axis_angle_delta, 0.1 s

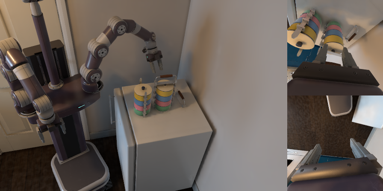R 321 -136 283, 0 0 -100, 0 100 0, 94. L 135 623 268, 44 6 -90, 2 100 7, 47. Base. Camera 1173 -200 1303, -59 41 -70, 54 84 4

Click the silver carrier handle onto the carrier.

right position: 0.0 0.0 0.0
left position: 0.4 5.8 -2.9; rotation: 0.82 0.20 -0.54 3.7
base: 0.0 0.0 0.0
